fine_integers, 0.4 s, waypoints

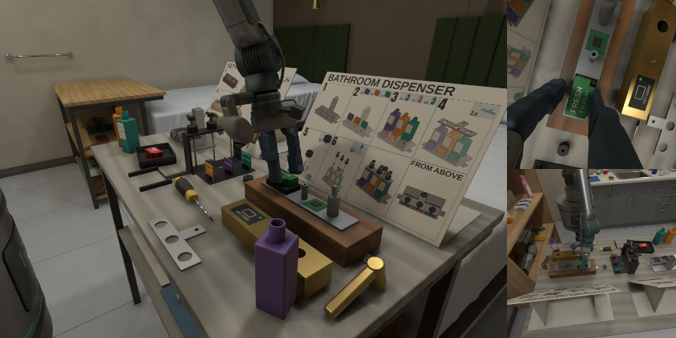R 616 -37 80, -3 -26 -97, -100 10 0, 43. Camera 195 -447 357, 60 69 -40, 75 -66 -2
61627,-3674,7988,19708,-21780,2589,4297

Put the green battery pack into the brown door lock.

61388,-3718,8976,19725,-21789,2569,4284
